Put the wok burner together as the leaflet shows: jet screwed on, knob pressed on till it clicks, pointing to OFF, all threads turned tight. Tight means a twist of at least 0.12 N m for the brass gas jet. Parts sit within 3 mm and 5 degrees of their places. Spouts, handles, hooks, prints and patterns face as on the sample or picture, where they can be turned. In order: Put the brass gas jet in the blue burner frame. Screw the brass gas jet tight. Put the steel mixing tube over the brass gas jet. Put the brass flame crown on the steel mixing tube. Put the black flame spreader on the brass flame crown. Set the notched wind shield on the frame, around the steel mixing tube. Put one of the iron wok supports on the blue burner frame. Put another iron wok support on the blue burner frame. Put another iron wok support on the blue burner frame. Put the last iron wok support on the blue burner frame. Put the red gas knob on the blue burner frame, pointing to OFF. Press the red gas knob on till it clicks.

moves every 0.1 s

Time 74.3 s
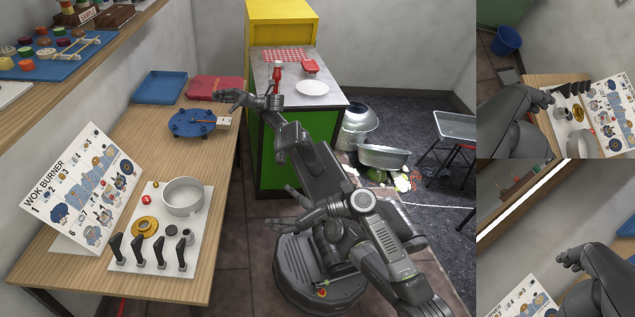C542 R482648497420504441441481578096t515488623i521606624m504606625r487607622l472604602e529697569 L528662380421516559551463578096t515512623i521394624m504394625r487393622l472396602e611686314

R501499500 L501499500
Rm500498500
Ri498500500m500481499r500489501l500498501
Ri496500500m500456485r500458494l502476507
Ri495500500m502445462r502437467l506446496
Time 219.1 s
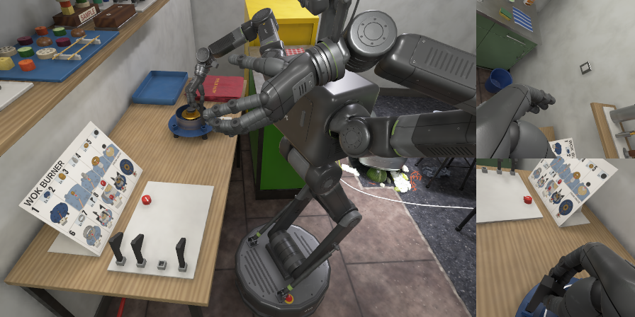C542 R452678540520595477423500437008t515536624i524559626m506559625r490543556l478542551e527597573 L494554353408516536529463589096t515512623i521394624m504394625r487393622l472396602e615562335

hold
R499498497
hold
hold
hold
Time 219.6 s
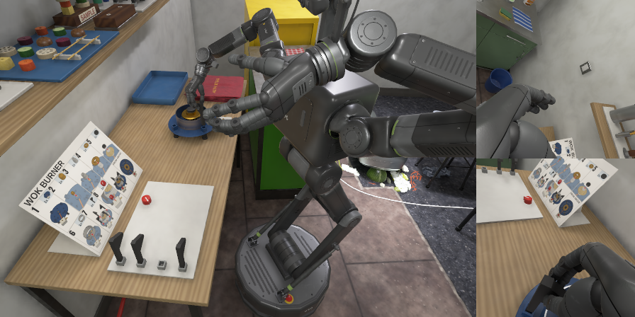C542 R451678539520595477423501437008t515536624i524559626m506559625r490543556l478542551e527597573 L494554353408516536529463589096t515512623i521394624m504394625r487393622l472396602e615561335

R500499498499500501500
R501501498499500503500
R501503498499500504500
R502504499499500503500
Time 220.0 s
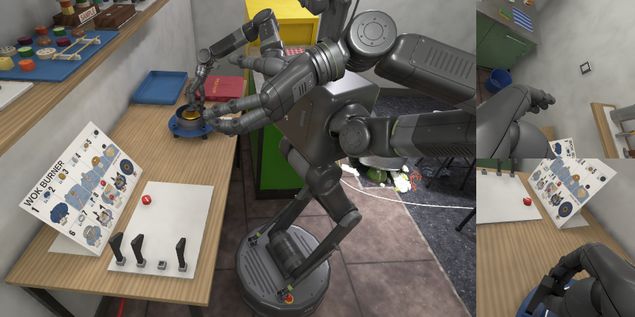C542 R452679539517595475423497437008t515536624i524559626m506559625r490543556l478542551e528598573 L494554353408516536529463589096t515512623i521394624m504394625r487393622l472396602e615561335

R501504499499500502500
R500504499
R499505499
R499505499
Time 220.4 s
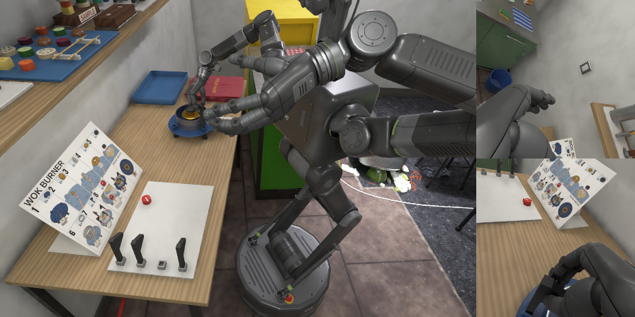C542 R452681539515595474423495437008t515536624i524559626m506559625r490543556l478542551e528599573 L494554353408516536529463589096t515512623i521394624m504394625r487393622l472396602e615561335

R499498499
R500498498
hold
hold
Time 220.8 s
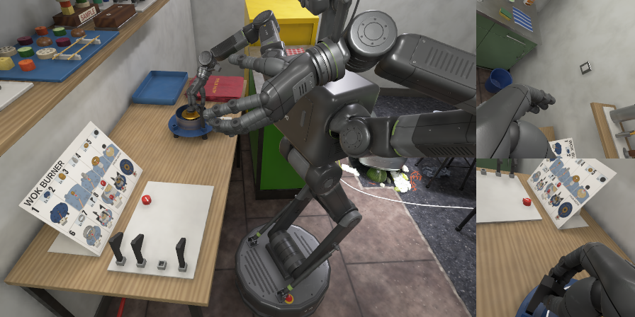C542 R452681539515595474423495437008t515536624i524559626m506559625r490543556l478542551e528599573 L494554353408516536529463589096t515512623i521394624m504394625r487393622l472396602e615561335

hold
hold
R500498499
R500493499501501500500
R500488499
